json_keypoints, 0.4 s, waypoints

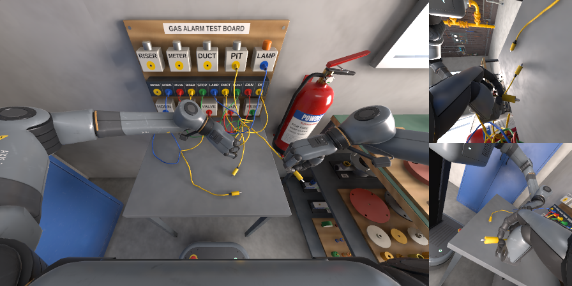R 360 -250 871, -8 16 -98, 1 99 16, 0, tips 17 38 107, 24 52 109, 6 44 70, -13 41 63. L 472 -77 850, 41 -62 -67, 86 52 5, 0, tips 15 -38 107, 24 -53 109, 6 -45 64, -13 -42 57. Base. Head 0 50. Camera 128 0 1281, 65 0 -76, 0 -100 0
{"right": {"points": [369.5, -269.6, 988.9, 360.1, -259.9, 869.2, 360.3, -240.2, 872.5], "thumb": [16.5, 37.5, 107.4], "index": [24.4, 52.5, 109.1], "middle": [5.6, 43.9, 70.2], "ring": [-13.2, 40.8, 62.9]}, "left": {"points": [422.9, -3.2, 930.1, 480.6, -72.2, 850.0, 463.5, -82.5, 849.0], "thumb": [14.8, -38.2, 107.1], "index": [24.4, -52.6, 109.3], "middle": [5.6, -44.6, 63.8], "ring": [-13.5, -41.8, 56.9]}, "base": [0.0, 0.0, 0.000], "head": [-0.001, 0.869]}

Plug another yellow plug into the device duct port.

{"right": {"points": [369.6, -269.6, 988.9, 360.2, -260.0, 869.3, 360.4, -240.0, 872.6], "thumb": [17.5, 40.7, 106.3], "index": [24.4, 49.1, 106.9], "middle": [5.6, 43.9, 69.8], "ring": [-13.2, 40.8, 63.0]}, "left": {"points": [452.2, 29.7, 992.1, 519.0, -46.6, 927.2, 501.8, -51.5, 918.3], "thumb": [17.9, -46.2, 103.1], "index": [23.4, -43.5, 103.2], "middle": [5.6, -45.4, 63.3], "ring": [-13.4, -42.6, 56.2]}}
